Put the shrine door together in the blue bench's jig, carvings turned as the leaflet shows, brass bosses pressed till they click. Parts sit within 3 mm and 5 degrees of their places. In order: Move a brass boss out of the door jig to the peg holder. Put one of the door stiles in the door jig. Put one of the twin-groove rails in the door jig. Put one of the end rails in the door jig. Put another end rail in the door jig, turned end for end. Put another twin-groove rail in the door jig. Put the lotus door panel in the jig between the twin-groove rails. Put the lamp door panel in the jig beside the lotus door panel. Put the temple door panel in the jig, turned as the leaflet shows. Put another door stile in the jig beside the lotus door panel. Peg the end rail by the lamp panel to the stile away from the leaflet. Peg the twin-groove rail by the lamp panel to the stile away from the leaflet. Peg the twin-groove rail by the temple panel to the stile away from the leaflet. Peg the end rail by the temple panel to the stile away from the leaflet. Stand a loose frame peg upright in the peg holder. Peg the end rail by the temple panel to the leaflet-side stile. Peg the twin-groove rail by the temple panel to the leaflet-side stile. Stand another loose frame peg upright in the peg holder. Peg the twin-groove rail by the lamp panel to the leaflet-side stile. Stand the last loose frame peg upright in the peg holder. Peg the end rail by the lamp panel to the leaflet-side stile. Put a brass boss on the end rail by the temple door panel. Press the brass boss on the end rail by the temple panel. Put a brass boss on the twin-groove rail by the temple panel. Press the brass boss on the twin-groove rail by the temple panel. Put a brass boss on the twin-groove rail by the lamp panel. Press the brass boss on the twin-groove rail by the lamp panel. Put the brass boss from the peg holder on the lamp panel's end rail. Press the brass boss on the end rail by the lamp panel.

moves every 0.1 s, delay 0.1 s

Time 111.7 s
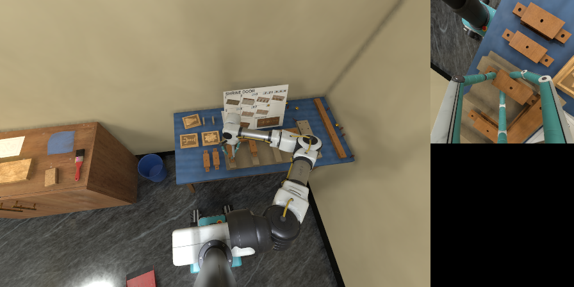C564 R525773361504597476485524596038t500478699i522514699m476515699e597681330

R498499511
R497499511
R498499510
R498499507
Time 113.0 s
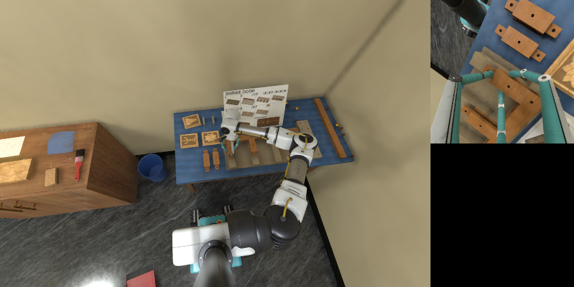C564 R524773367504597476485525596044t500469700i523512699m474512700e593681333

Rt500500499i504504500m497504500
Rt500496498i508506500m492506499
Rt500496499i506504501m494505500
Rt500497499m498502500
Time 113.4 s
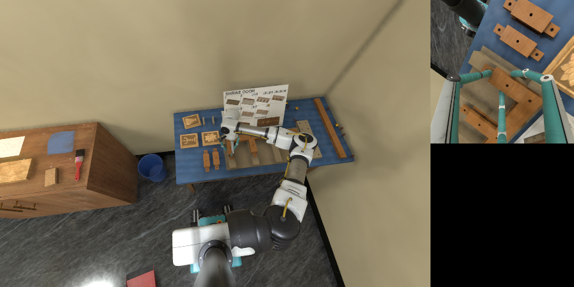C564 R524773368504597476485524596057t500465699i530517699m469518699e594681333

hold
R500497498t500500501
R500490497t500501501e502493501
R500482497500498500500i497499500m502499500
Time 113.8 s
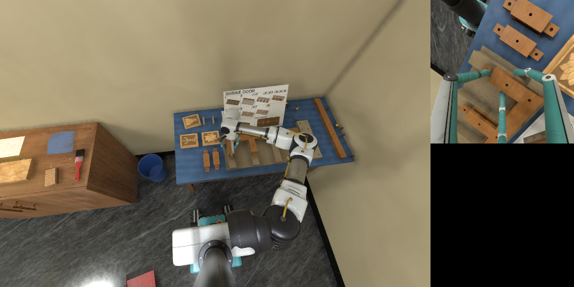C564 R524772367504597477485524596060t500463700i531518700m468519699e594680332

R499475497500490502500t500502500
R497472497499480504500t500508498i490494497m509494498
R489475497499471506500t500502500i498499500m501499500
R480481498499466507500t500507499i493495499m508495499
